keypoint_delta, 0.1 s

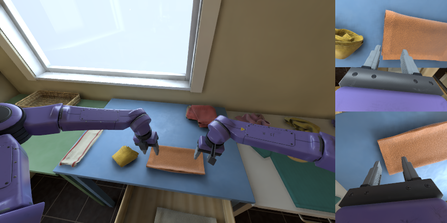R 162 541 294, -14 99 2, -98 -14 17, 52. L -80 541 326, 14 99 -2, 98 -14 -17, 52. Base. Head 9 41. Camera 1452, 0 66 75, 100 0 0

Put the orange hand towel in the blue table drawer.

R502528510498501503498500498 L500527511502500503502501498
